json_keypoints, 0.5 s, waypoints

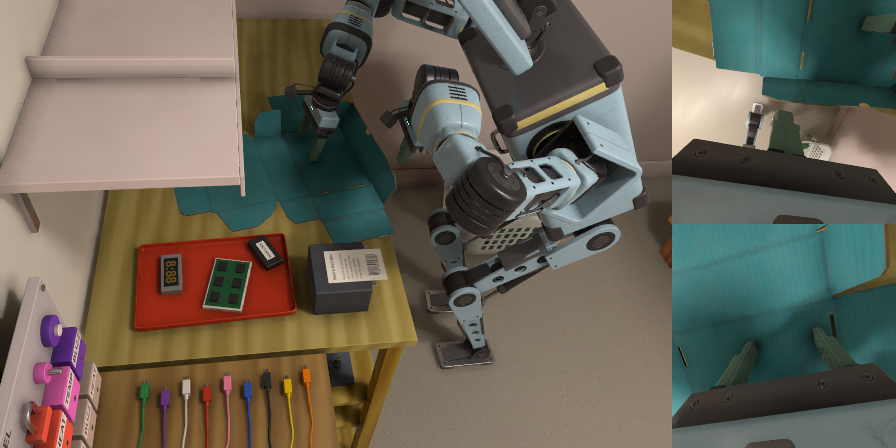R 580 -58 17, 26 7 -96, 26 -97 0, 80. L 382 98 115, 12 -10 -99, 12 -99 11, 0. Base. Camera 690 1018 936, -13 -66 -74, -99 9 9
{"right": {"points": [547.9, -66.3, 132.6, 566.7, -9.9, 17.1, 592.4, -106.0, 17.2]}, "left": {"points": [367.6, 109.9, 234.0, 383.0, 88.1, 116.6, 380.6, 107.8, 114.3]}, "base": [0.0, 0.0, 0.000]}

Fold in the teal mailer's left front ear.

{"right": {"points": [548.3, -63.9, 119.7, 566.3, -7.4, 4.0, 592.2, -104.0, 4.1]}, "left": {"points": [358.5, 120.5, 161.4, 380.9, 95.4, 45.8, 376.5, 114.7, 42.5]}, "base": [-0.1, 0.1, 0.000]}
